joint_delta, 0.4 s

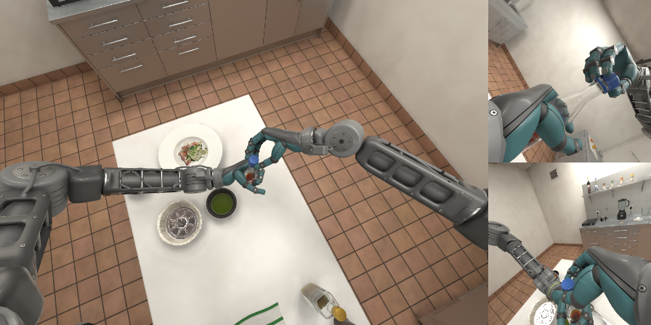R joints 67 44 -85 106 112 -38 11, 425 27 455, -53 50 -68, 69 73 0, 19, tips 16 29 124, 22 63 125, 3 63 126, -12 58 122. L joints 51 44 -102 96 43 33 104, 404 -20 358, -32 -94 6, -94 33 8, 1, tips 15 -13 124, 20 -29 98, 6 -30 90, -9 -28 87. Torso joints 741. Base. Head 11 69. Camera 215 11 979, 35 7 -93, 20 -98 0

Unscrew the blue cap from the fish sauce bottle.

R480410554365610307291485t500529489i498484494m501489496 L628438367414360636687499t498497500i500504496m500501496r500503494 B500500500
